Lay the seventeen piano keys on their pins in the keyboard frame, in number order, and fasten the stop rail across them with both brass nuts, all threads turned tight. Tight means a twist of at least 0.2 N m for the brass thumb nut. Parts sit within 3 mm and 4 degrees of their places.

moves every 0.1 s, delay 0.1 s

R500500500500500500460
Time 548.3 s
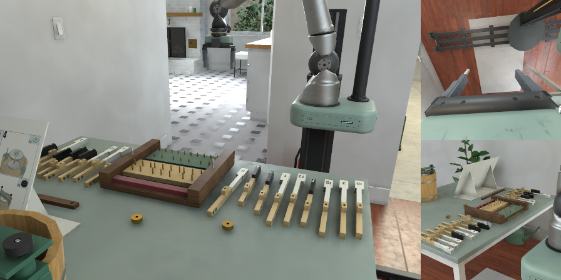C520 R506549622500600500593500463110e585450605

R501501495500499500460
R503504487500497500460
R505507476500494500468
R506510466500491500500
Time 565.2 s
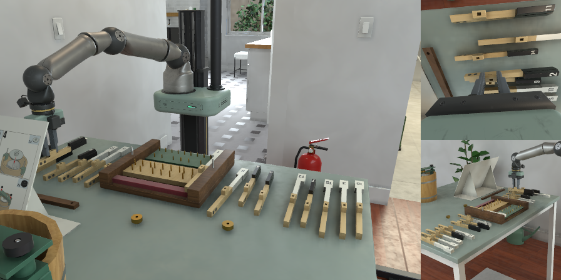C520 R372596500500600499535501594025e406519582

R495475510
R492479515500501500500
R490485520
R490491521500501499500
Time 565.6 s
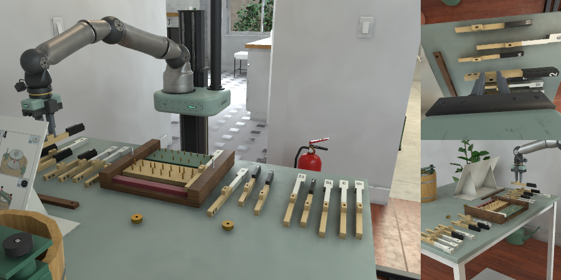C520 R369586506500600500536500593025e404509586

R494496514
hold
hold
hold
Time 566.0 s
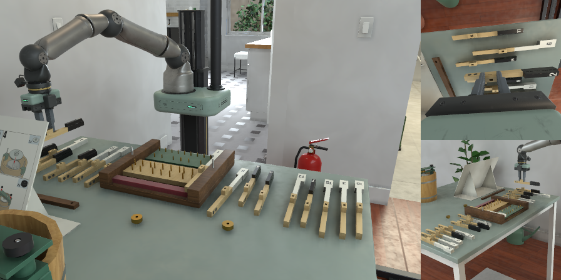C520 R367584511501600500537500593025e402504591

B500501500
B500505500
B500512500
B500521500
B499529501
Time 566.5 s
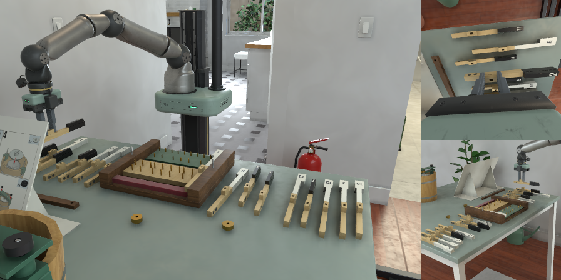C520 R369584510501600500537500593025e404504590

B499537501
B501544501
B500550500
B499555501
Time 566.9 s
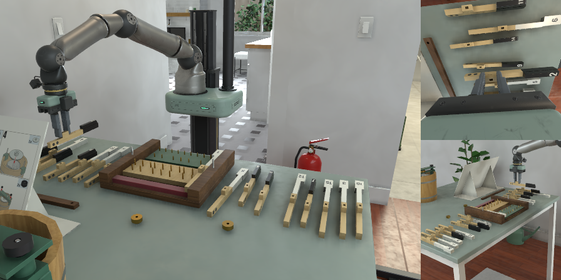C520 R387585503501600500536500593025e425504582

B500560501
B500563501
B500566501
B500568501
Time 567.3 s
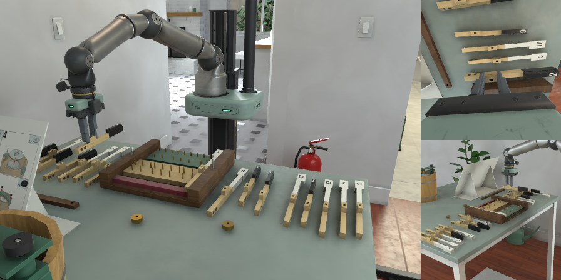C520 R410584494501600500536500593025e444504575

R500500500 B501568501
B501567501
B500566501
B500563501
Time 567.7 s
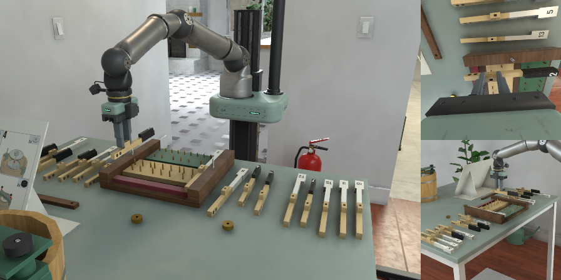C520 R438585483500600500536500593025e473504563

B500559501
B500555501
B501549500
B501543500
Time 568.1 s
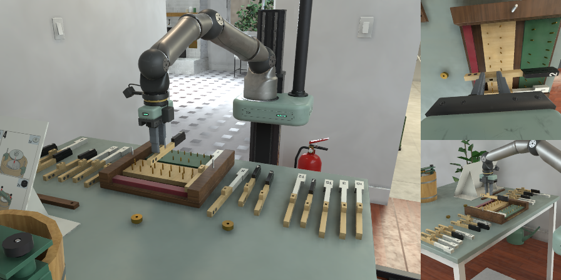C520 R464584473500600500535500593025e498504554

B500536501
B500528501
B500520500
B500511500
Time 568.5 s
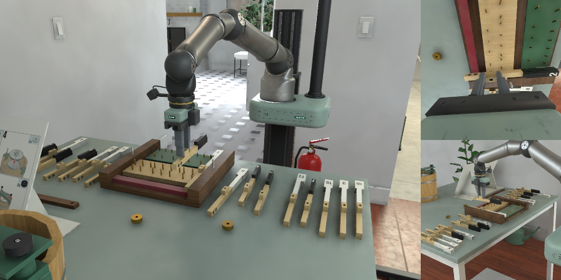C520 R481584466500600500535500594025e515504547

hold
hold
hold
hold
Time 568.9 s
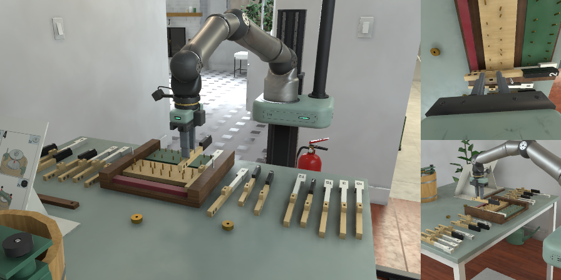C520 R482584466500600500535500594025e516504546

R502505499
R503511498500501500500
R503514498
R501512499
